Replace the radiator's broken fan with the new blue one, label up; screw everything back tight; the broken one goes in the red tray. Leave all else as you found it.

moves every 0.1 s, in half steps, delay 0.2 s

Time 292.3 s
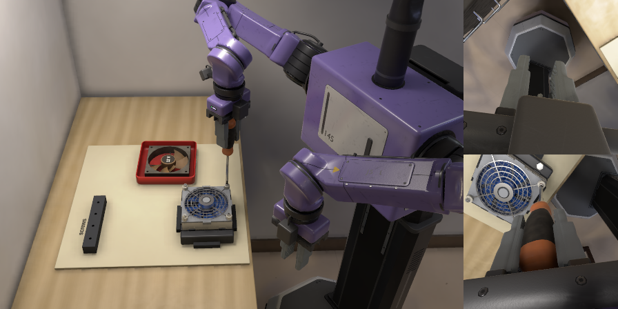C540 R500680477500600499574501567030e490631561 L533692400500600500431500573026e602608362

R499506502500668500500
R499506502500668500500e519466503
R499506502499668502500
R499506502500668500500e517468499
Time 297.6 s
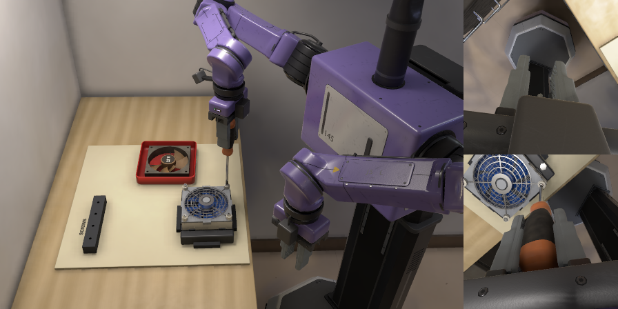C540 R500681477500600499558501581030e489633561 L533692400500600500431500573026e602607362

R499506502498670499500e516472503
R500506500500668500500
R500506500500668500500e516468500
R500506500500668500500
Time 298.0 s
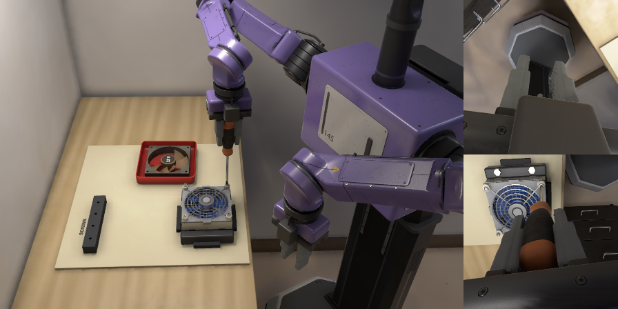C540 R500681477499600499600501508030e492627561 L533692400500600500431500573026e602607362

R497506500500668500500e517468499
R499506502500668500500e518468497
R499506502500668500500
R500506500500668500500e522462495
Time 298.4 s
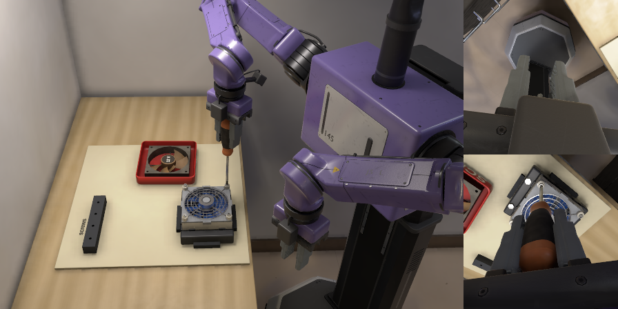C540 R500681477499600500570501429030e494622561 L533692400500600500431500573026e602607362

R500506500500670500500
R500506500500668500500e532452493
R500506500500662500500
R500506500500654500500e554430486
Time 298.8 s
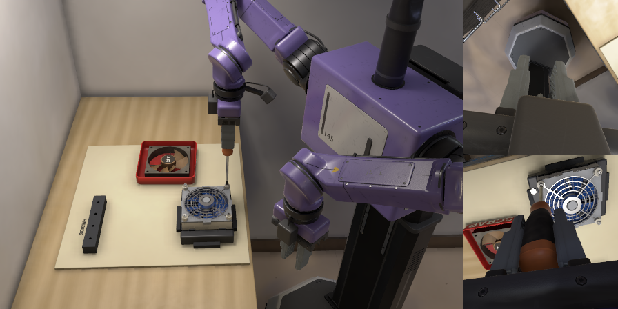C540 R500681477499600501491501400030e498616560 L533692400500600500431500573026e602608362

R500500500500620500500e562426482
R499494502500576500500
R499492502500504500500
R499490502500434500500
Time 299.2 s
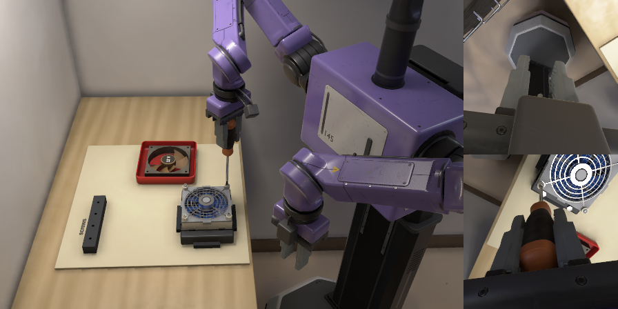C540 R500681477500600501422501437030e505607558 L533692400500600500431500573026e602608362

R499494502500380500500e463542513
R500496500500350500500e445566516
R500500500500340500500e437578515
R497500500500336500500
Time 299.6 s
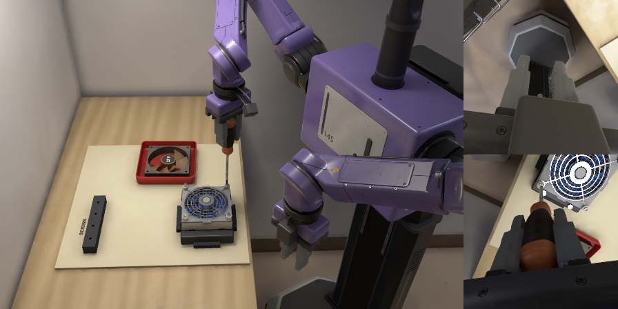C540 R500679477500600501432501427030e506606558 L533692400500600500431500573026e602608362

R497500500500336500500e458564509
R499500502500336500500
R500500500500336500500
R500500500500336500500
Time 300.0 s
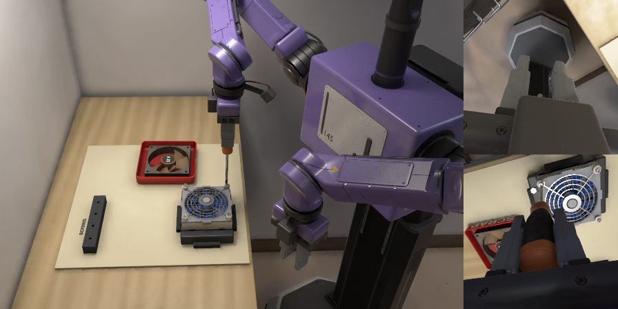C540 R500680477499600501510501401030e498616561 L533692400500600500431500573026e602607362

R500500500500336500500
R501500498500336500500
R500500500500334500500e480538499
R501498498500334500500
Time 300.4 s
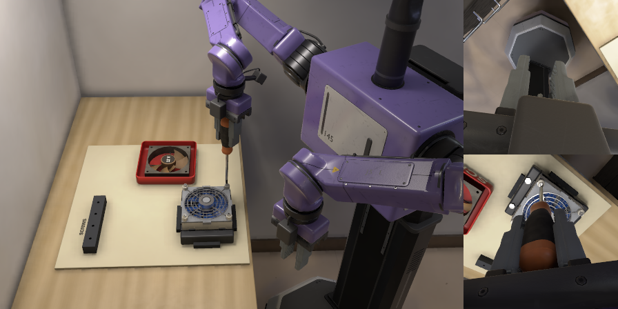C540 R500680478499600500582501443030e494623561 L533692400500600500431500573026e602608362

R500498500500334500500
R500500500500334500500e483536499
R500500500499336502500
R500500500499336502500
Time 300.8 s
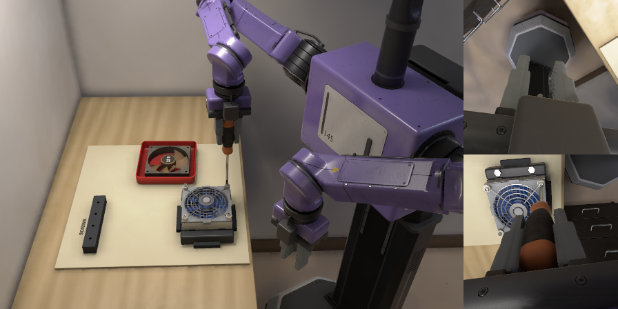C540 R500679477500600499596500527030e492628561 L533692400500600500431500573026e602607362

R500500500499336502500e485534496
R502500501500334500500
R502500501500334500500
R500500500500336500500
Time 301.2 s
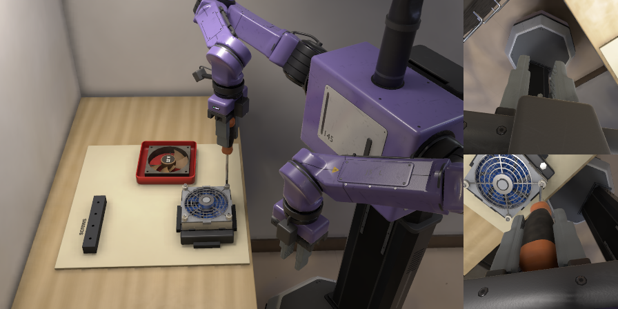C540 R500679477500600499542501591030e489633561 L533692400500600500431500573026e602608362

R500504500500370500500e488528492
R501512498500418500500
R501514498500496500500
R500510500500568500500
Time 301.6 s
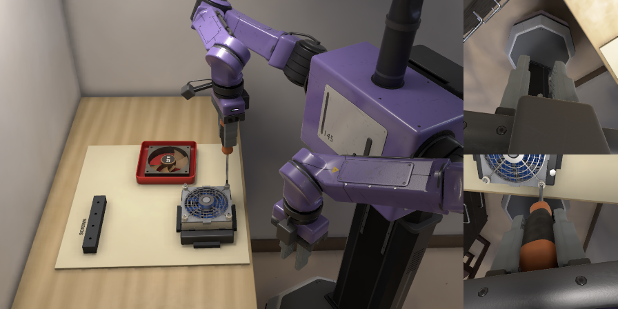C540 R500680477501600500459501591030e487637560 L533692400500600500431500573026e602607362

R500506500500622500500
R500506500500652500500e511478509
R500506500500662500500
R500506500498666499500
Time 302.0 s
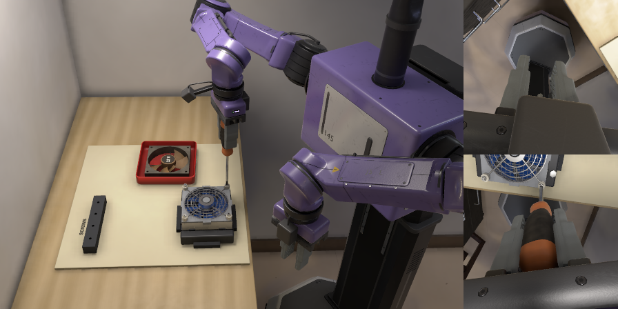C540 R500681477501600499471501596030e487637560 L533692400500600500431500573026e602607362

R500506500498668499500
R500506500498666499500e513474506
R498506499498634499500
R498506499500586500500
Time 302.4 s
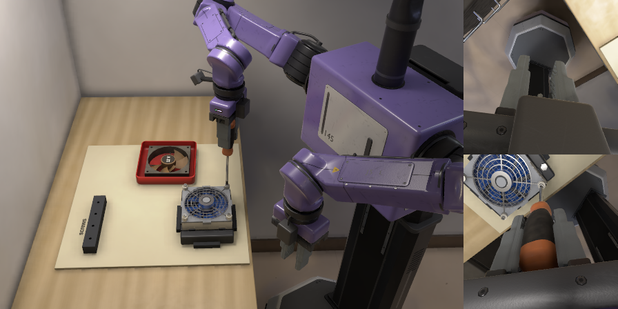C540 R500681478500600499553501585030e489633561 L533692400500600500431500573026e602607362

hold
hold
hold
R498506499498504499500
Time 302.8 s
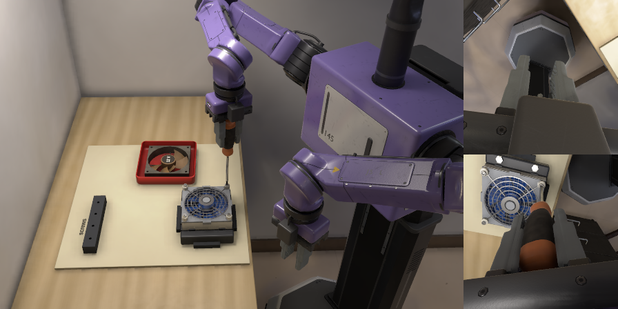C540 R500681477499600499590501543030e491630561 L533692400500600500431500573026e602607362

R498506499498504499500
R498506499498538499500
R498506499498584499500
R500506500500628500500e512476502
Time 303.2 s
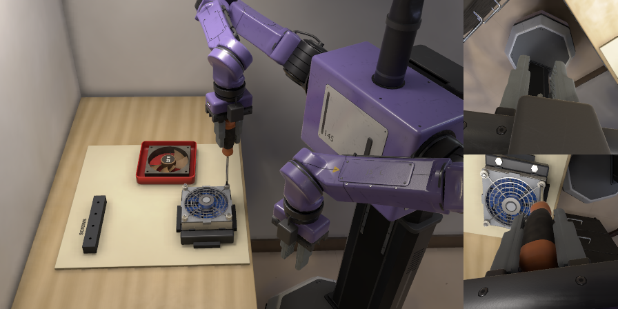C540 R500681477499600499591501541030e491630561 L533692400500600500431500573026e602607362

R500506500500652500500
R500506500500664500500
R498506499500666500500e517464501
R497506500498668499500
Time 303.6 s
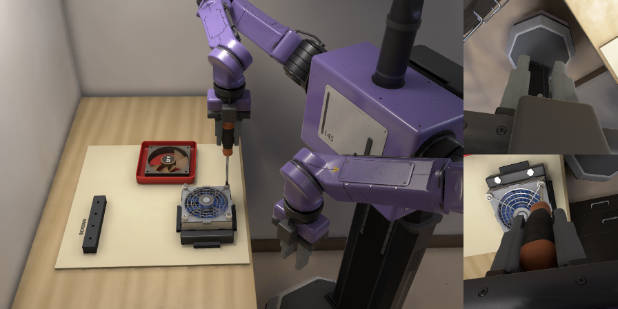C540 R500681477499600500600501492030e492627561 L533692400500600500431500573026e602608362

R499506502500668500500e520464498
R499506502500668500500
R500506500500668500500e527456496
R500506500500670500500
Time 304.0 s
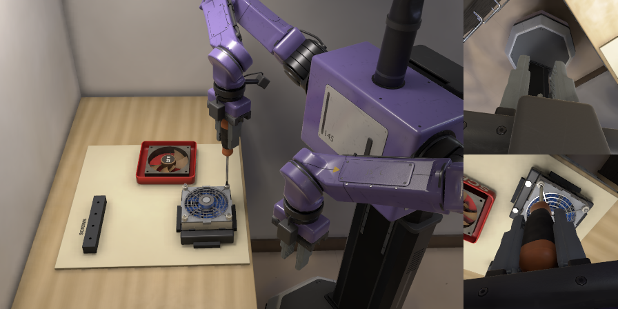C540 R500681477499600501559501419030e495621561 L533692400500600500431500573026e602607362

R500506500500670500500e533450492
R500506500500664500500
R500506500500658500500
R500502500500632500500e555434481
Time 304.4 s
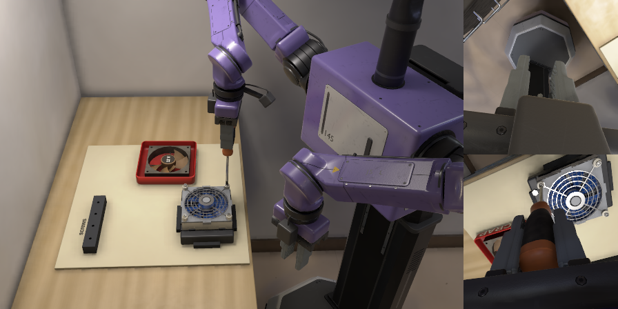C540 R500681477499600501476501403030e500613560 L533692400500600500431500573026e602607362

R499496502500590500500
R499492502500528500500
R499492502500454500500
R499492502500394500500e470536511
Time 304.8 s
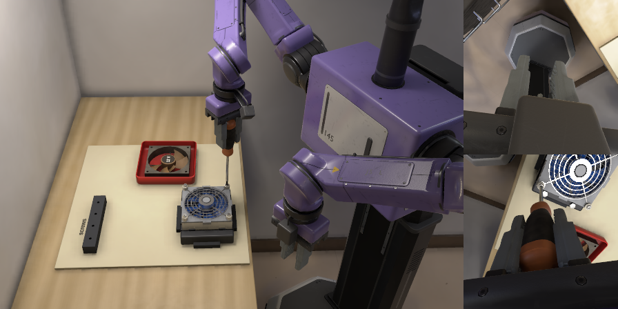C540 R500681477500600501418500443030e507604558 L533692400500600500431500573026e602607362

R499496502500356500500e457552513
R499498502500342500500
R497500500500336500500e456558512
R498500499500336500500
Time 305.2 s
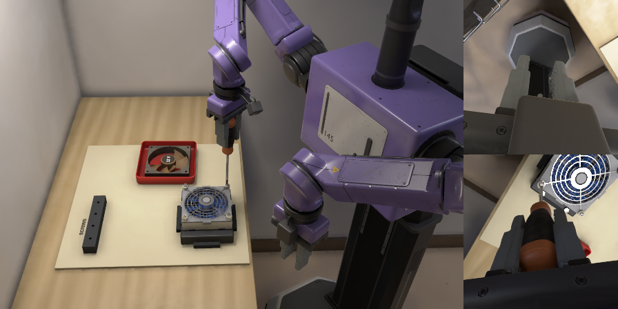C540 R500680478500600501443501418030e505607559 L533692400500600500431500573026e602607362

R501500498500336500500e461556506
R500500500500336500500
R500500500500336500500
R500500500500336500500e475546502
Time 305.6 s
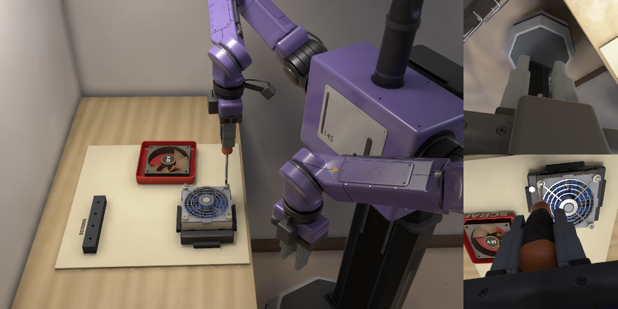C540 R500680477499600500525501403030e498616561 L533692400500600500431500573026e602607362

R500500500500334500500
R500500500500334500500
R500500500500334500500e480540499
R500500500500336500500
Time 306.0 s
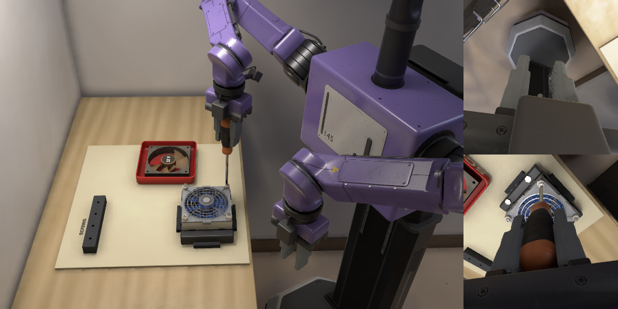C540 R500680477499600500590501457030e494623561 L533692400500600500431500573026e602608362

R501500498500336500500
R500498500500336500500
R500498500499334502500e484536497
R500500500499334502500
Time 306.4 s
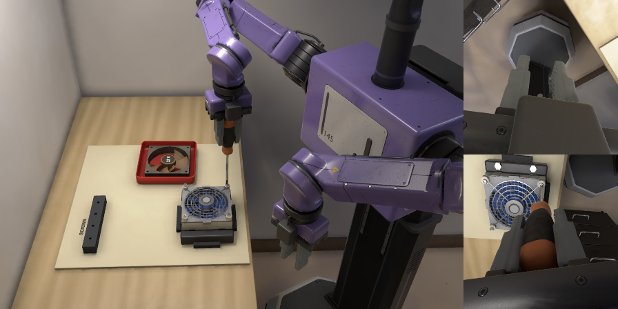C540 R500680477500600499591500541030e491629561 L533692400500600500431500573026e602608362

R500500500500334500500
R500500500500334500500
R502500501500336500500e486532491
R503504500500358500500
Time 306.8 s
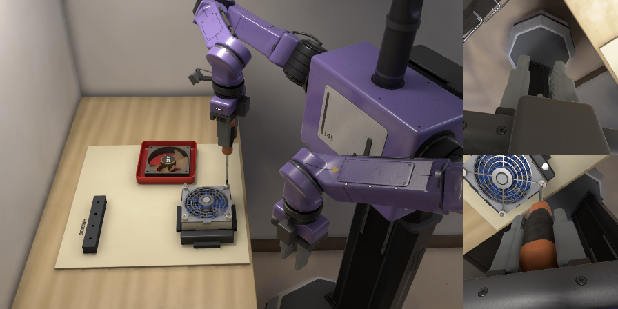C540 R500680477500600499527501596030e489634561 L533692400500600500431500573026e602607362

R502512501500402500500
R500516500500470500500
R500514500500546500500
R500508500500604500500
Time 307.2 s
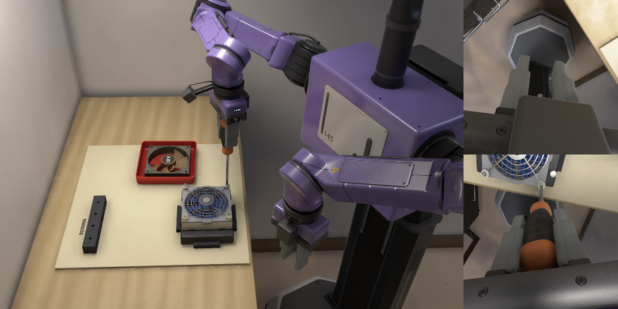C540 R500680477501600500452501588030e487638560 L533692400500600500431500573026e602607362

R500508500500640500500e509480508
R500508500498656499500e510482506
R498508499498660499500
R498508499498662499500
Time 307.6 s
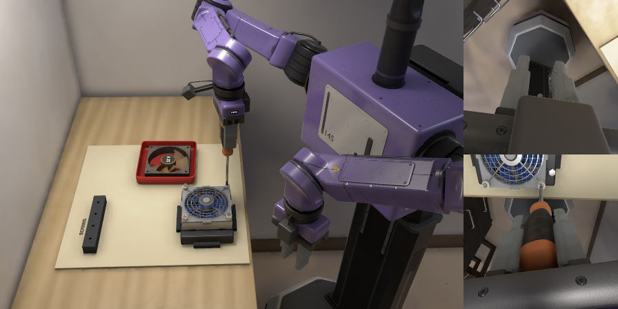C540 R500681477500600499483501599030e488636560 L533692400500600500431500573026e602607362

R498508499498662499500
R498508499498664499500
R498508499498664499500e513474503
R498508499498664499500e513474503
